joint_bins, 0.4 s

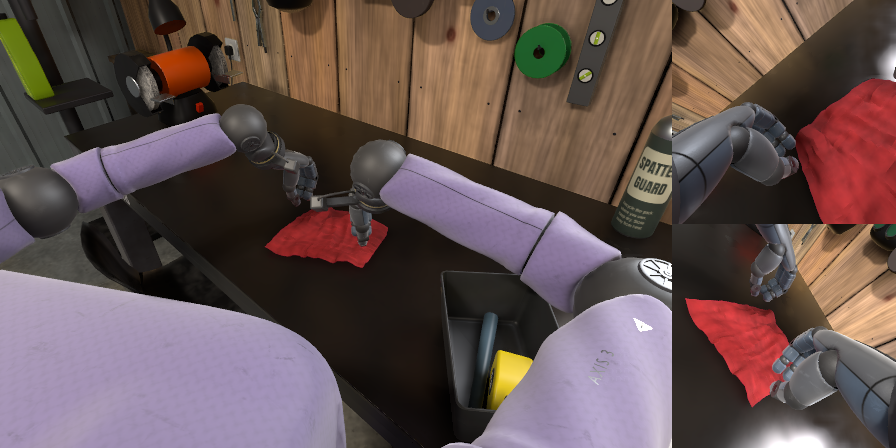R joints 90 38 -80 102 56 -72 52, 588 -137 962, 1 0 -100, 97 26 1, 10, tips 16 27 105, 26 53 107, 7 53 107. L joints 91 5 -76 60 53 -68 41, 681 3 961, 1 0 -100, -97 26 -1, 10, tips 17 -27 105, 26 -53 107, 7 -53 107. Torso joints 288. Camera 59 -247 1382, 77 22 -59, 25 -97 -4

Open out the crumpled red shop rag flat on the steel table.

120 125 124 132 115 131 137 34 128 128 128 128 128 128 128 128 128 126 114 132 103 138 145 96 32 128 128 128 128 128 128 128 128 128 128
